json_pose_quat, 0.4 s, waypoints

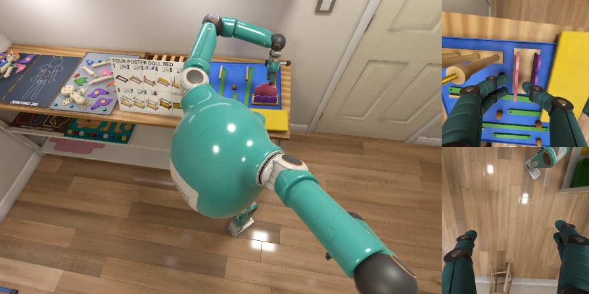R 112 -456 64, 1 1 -100, 64 77 1, 126, tips 0 -75 146, 12 74 147, -12 74 147. L 497 239 142, 3 3 -100, -70 -71 -4, 22, tips 0 20 145, 12 -19 147, -12 -19 147. Base. Camera -257 -350 1024, 28 43 -86, 78 -62 -5
{"right": {"position": [0.112, -0.456, 0.064], "rotation": [0.002, 0.342, 0.940, 0.005], "gripper": 0.126, "thumb": [0.000, -0.075, 0.146], "index": [0.012, 0.074, 0.147], "middle": [-0.012, 0.074, 0.147]}, "left": {"position": [0.497, 0.239, 0.142], "rotation": [0.020, -0.924, 0.381, -0.008], "gripper": 0.022, "thumb": [0.000, 0.020, 0.145], "index": [0.012, -0.019, 0.147], "middle": [-0.012, -0.019, 0.147]}, "base": [0.000, 0.000, 0.000]}

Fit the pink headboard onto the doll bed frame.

{"left": {"position": [0.498, 0.237, 0.083], "rotation": [0.018, -0.924, 0.381, -0.011], "gripper": 0.023, "thumb": [0.000, 0.021, 0.146]}}
